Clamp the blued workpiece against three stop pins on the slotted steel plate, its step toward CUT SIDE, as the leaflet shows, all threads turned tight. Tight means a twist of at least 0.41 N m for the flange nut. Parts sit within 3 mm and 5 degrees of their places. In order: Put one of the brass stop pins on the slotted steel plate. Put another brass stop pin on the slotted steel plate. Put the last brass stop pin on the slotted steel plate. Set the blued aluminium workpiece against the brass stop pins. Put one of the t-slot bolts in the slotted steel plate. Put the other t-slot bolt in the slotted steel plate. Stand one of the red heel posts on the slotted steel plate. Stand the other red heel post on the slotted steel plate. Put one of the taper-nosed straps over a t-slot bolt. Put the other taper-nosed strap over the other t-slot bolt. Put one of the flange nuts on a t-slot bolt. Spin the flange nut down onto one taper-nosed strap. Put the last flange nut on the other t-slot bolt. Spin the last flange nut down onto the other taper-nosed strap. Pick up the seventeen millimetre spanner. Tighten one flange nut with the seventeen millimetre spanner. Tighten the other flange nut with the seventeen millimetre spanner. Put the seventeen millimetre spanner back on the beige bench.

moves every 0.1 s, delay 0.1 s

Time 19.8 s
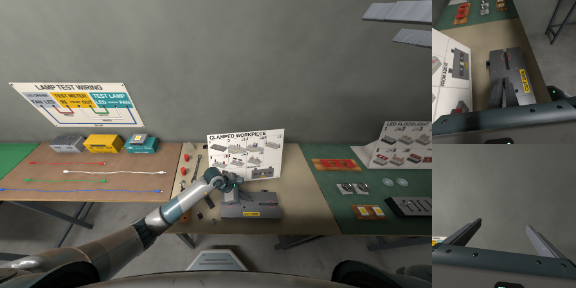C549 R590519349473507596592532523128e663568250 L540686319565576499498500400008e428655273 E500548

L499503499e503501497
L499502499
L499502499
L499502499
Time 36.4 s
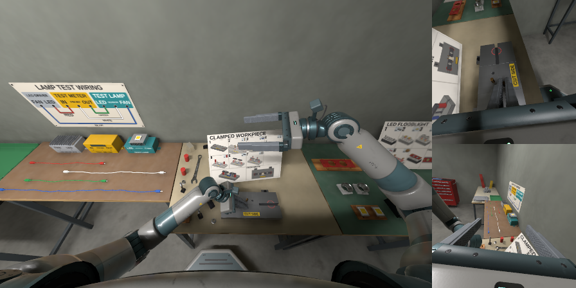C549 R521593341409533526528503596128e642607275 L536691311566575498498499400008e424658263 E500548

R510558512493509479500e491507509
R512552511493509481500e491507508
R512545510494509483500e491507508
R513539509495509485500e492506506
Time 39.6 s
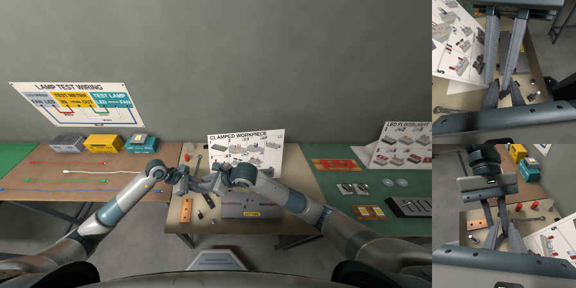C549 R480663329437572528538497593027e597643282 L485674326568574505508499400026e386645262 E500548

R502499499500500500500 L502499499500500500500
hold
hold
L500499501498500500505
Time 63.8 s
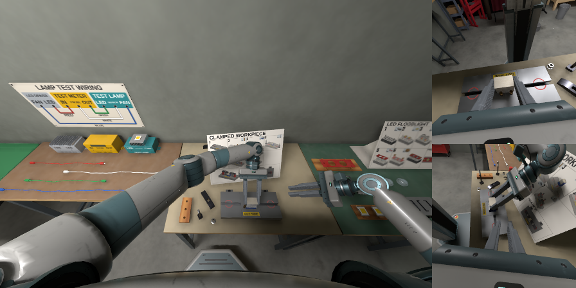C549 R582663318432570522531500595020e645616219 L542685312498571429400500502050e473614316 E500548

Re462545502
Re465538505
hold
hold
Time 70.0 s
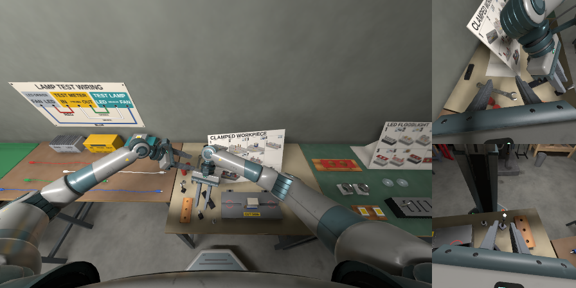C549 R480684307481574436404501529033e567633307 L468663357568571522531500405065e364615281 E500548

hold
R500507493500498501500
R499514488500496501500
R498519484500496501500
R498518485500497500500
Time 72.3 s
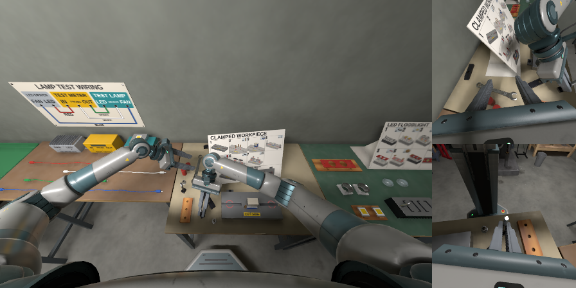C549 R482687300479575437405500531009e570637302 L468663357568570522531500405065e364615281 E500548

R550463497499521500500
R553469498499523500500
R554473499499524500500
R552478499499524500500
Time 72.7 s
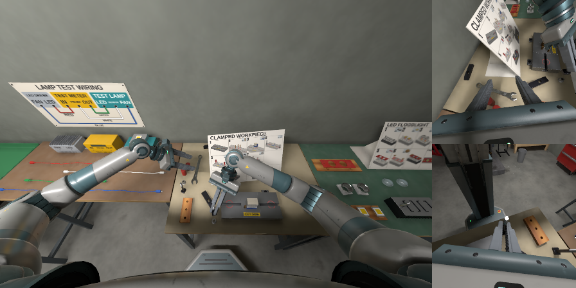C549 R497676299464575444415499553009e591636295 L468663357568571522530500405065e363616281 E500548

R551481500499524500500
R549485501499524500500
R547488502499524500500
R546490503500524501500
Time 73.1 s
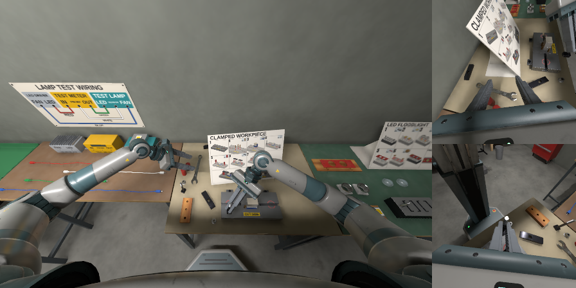C549 R514670300450574456433500575009e614632283 L468663357568571522531500405065e363616281 E500548

R545492503500524501500
R544494503500524500500e548478452
R543495504500524500500
R542497505500524500500
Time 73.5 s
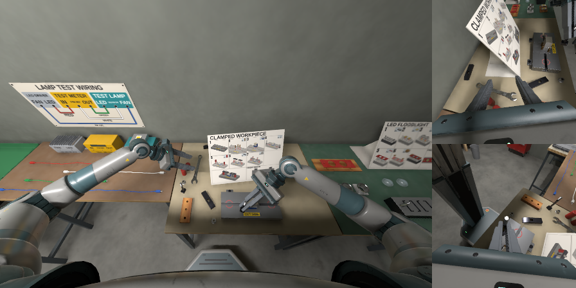C549 R528668301439574471456500590009e632625268 L467663357568571522531500405065e363615281 E500548

R542498506500524500500
R541500506500524500500
R541501506500524500500
R541502507500524500500
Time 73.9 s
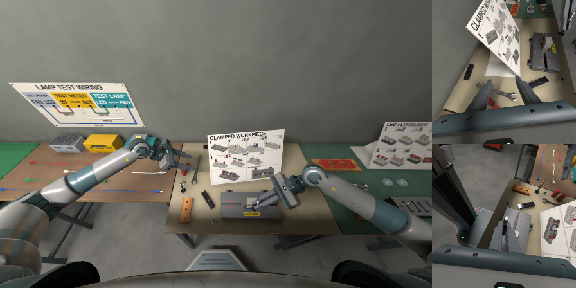C549 R542667304434574488483500598009e645616252 L467663357567571522531500405065e363615281 E500548

R541503507500524500500
R540505508500524500500
R540507508500525500500
R540509509500525500500
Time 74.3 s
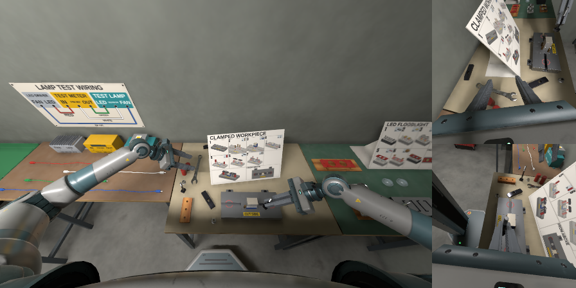C549 R556669306433574507510500599009e654602240 L467663357567571522531500405065e363616281 E500548

R540511509500524500500
R539513509500524500500
R538516510500524499500
R538519511501524499500
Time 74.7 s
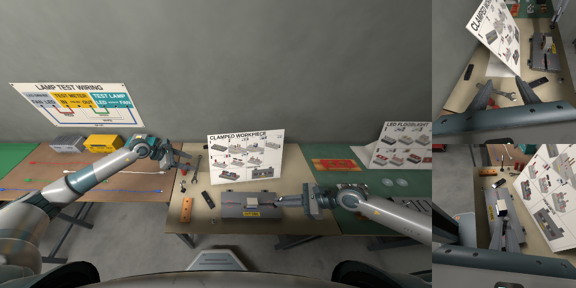C549 R569673310437574525537501593009e660590233 L467663357567571522531500405065e363616282 E500548

R536523511500524499500
R531527510500522500500
R525530509500520500500
R516530507501517500500
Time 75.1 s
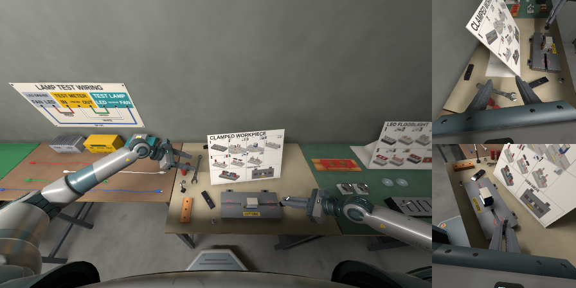C549 R580681314446574540560501580009e660587228 L467663357567571522531500405065e363616282 E500548

R509528505500514499500
R504519502500509499500
R501510501
hold
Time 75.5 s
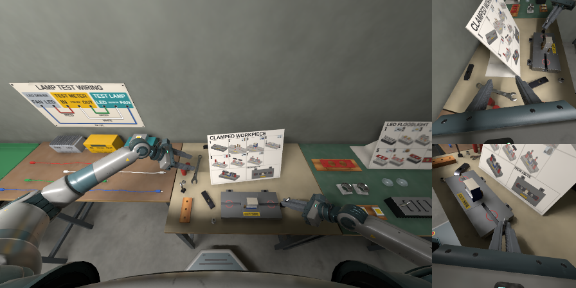C549 R584690315453574547571501570009e656598221 L467663358567571522531500405065e363616282 E500548

hold
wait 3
L499499499
R498498498
hold
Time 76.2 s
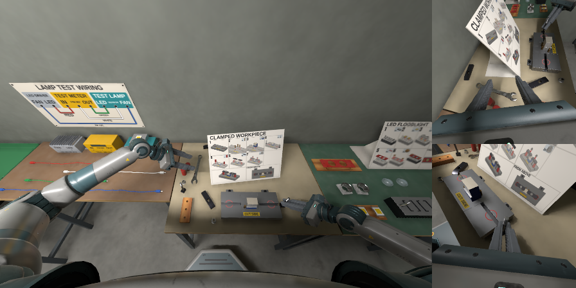C549 R584690316453574548572501570009e655600220 L467663358567571522531500405065e363616282 E500548

R498499499
hold
R499499499
hold
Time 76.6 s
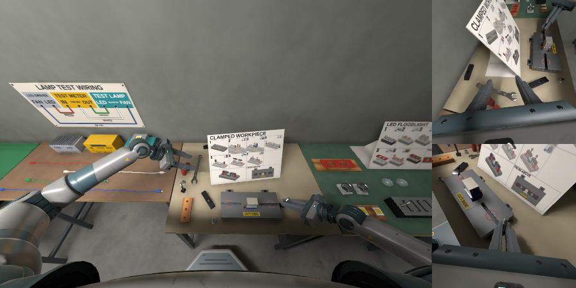C549 R583690316453574548572501570009e655600219 L467663358567571522531500405065e363616282 E500548

hold
R499499499
R498500499
R497501499501500500500
R497501499
R496501499
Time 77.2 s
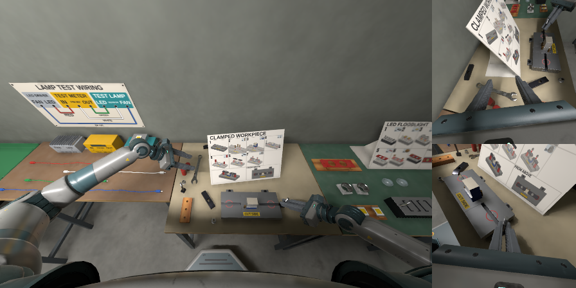C549 R583690316453574548572500570009e654601219 L467663358567571522531500405065e363616282 E500548

R496500499
R496499499
R495498499
R495498499
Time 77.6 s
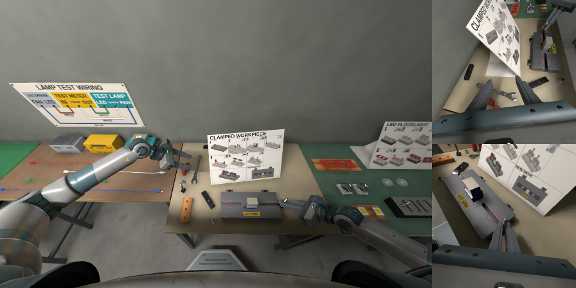C549 R582691315453574548572500570009e653603218 L467663358567571522531500405065e363616282 E500548

R494498499
hold
hold
R498498499
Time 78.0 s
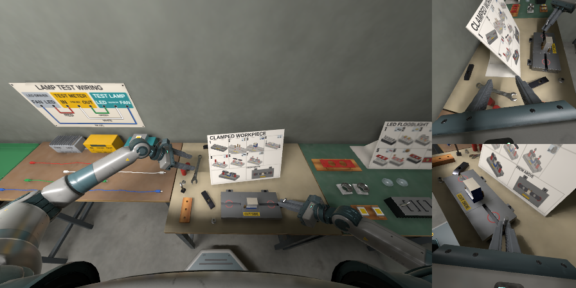C549 R580691315453574548572500570009e652604218 L467663358567571522531500405065e363616282 E500548

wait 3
R495498499
R491498499
R484498499
R480498499
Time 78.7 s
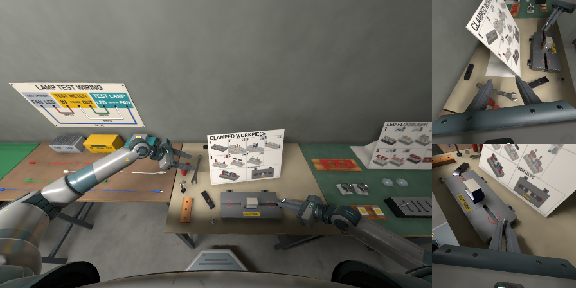C549 R579691316453574548572500570009e652606217 L467663358567571522531500405065e363616282 E500548

R476498499
R475497499
R475497499
R475497499
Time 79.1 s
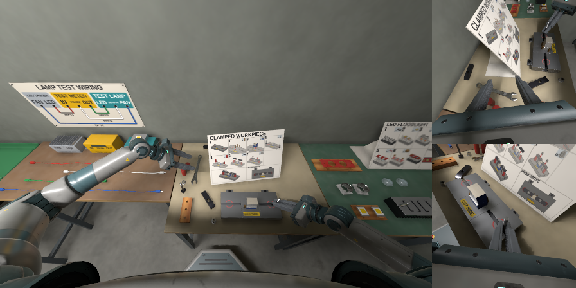C549 R572691316453574548572500570009e647613216 L467663358567571522531500405065e363616282 E500548

R474497499
R474496499
R474496499
R475496499
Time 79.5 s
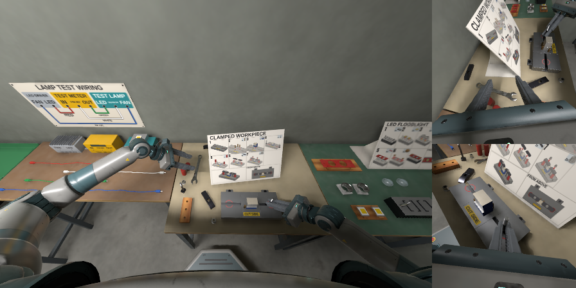C549 R564691316453574548572500570009e641621214 L467663358567571522531500405065e363616282 E500548

R479496499
R485495499
R491495498
R494495499
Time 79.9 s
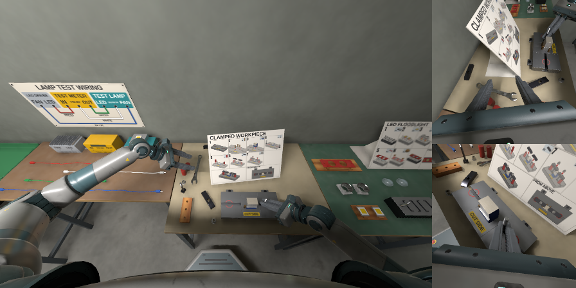C549 R557691316454574548572500570009e636627214 L467663357567571522531500405065e363615281 E500548

R496495499
hold
hold
R500496498
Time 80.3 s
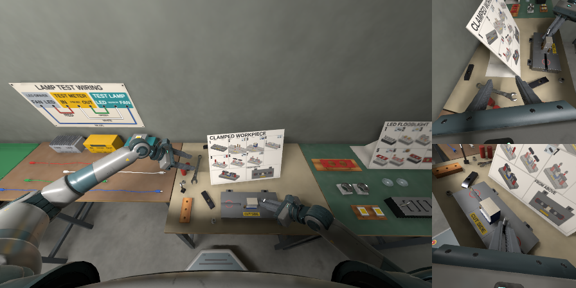C549 R556691316454574548572500570009e635628214 L467663357567571522531500405065e363615281 E500548

hold
hold
R500496498500500500500
R499499499500500500511
L496500493501497499500
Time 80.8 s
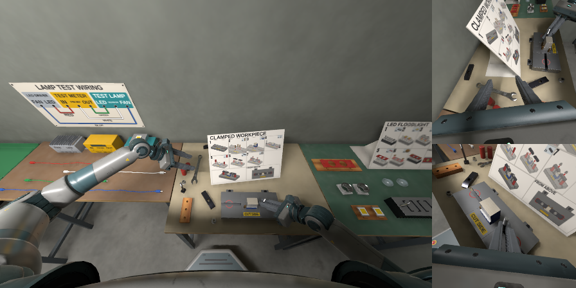C549 R556691316453574548572500570009e635628214 L467663357567571522531500405065e363615281 E500548

R500499498 L491502485501494498467
R503493495 L482506476501491498500
R507483490 L475508468501489498500
R511475487 L467510463500488499500
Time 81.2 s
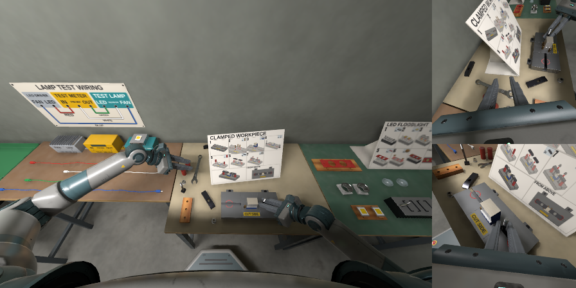C549 R556689315453574548572500570020e636628214 L464664353567569527537500407032e360615276 E500548

R512473485 L463512459500488500500
R513475487 L464515459499489502500
R514479490 L469519463498490503500
R517483496 L478526470497490504500
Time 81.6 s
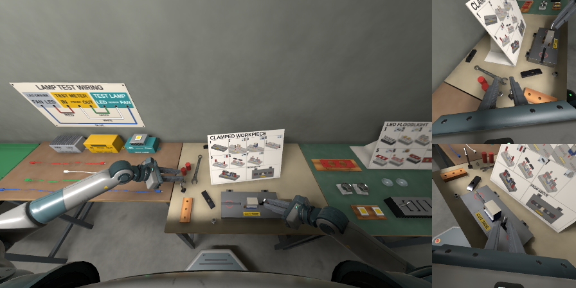C549 R561681311453574548572500570020e641620212 L452669341562570535549500413032e350611261 E500548

R520487503 L485532478497490504500
R522490513 L493534486498492503500
R522492522 L498532493499494502500
R522490534500500500500e515484532 L501523497
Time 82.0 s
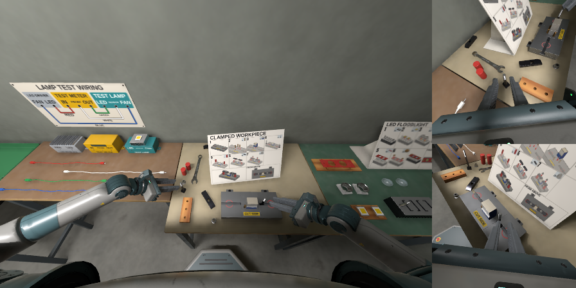C549 R567677313453574548572500570020e647613213 L447679334556573539558500419032e348612251 E500548

R521488544500499500500 L501513499499498501500
R521485553500497501500
R520483559501496501500
R519480562502495502500
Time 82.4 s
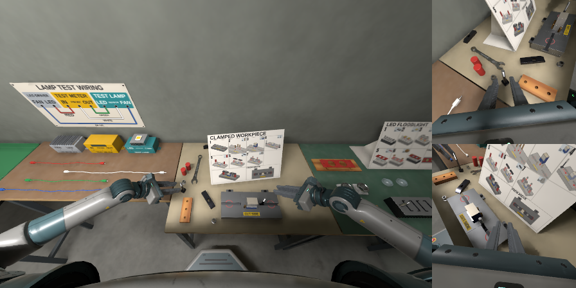C549 R574674328452574547570501571020e651608224 L448684334554574540560500420032e351616250 E500548

R517478563502495502500
R516478559503495502500
R515479553502496502500
R513482543502497502500
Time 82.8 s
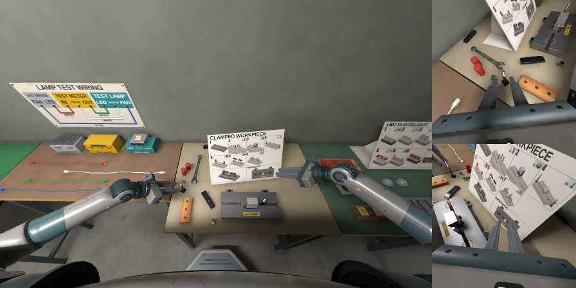C549 R580667348448572546566501575020e652608240 L448684333554574540560500420032e351616249 E500548

R511484535
R507489522502499501500
R504493512
hold
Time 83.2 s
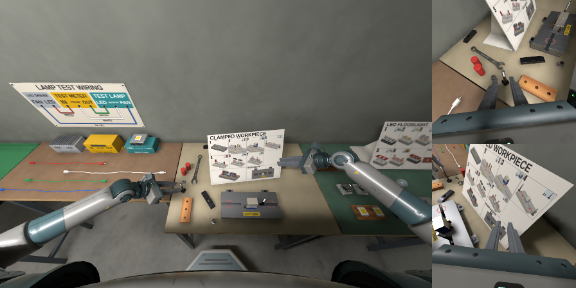C549 R583663359445570545564501577020e650610248 L448684333554574540560500420032e351616249 E500548

hold
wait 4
R500499499 L499499499
R501499499
hold
